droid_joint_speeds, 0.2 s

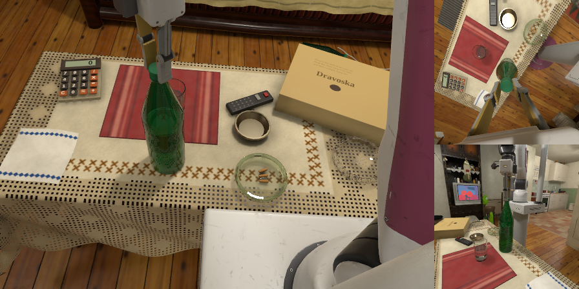R joints -40 21 106 0 52 88, 380 302 340, 1 0 -100, -74 -67 -1, 31. Camera -49 209 743, 55 -4 -83, 3 -100 7

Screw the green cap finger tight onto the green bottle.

[0.03, 0.00, 0.00, 0.04, 0.00, 1.09, 1.00]
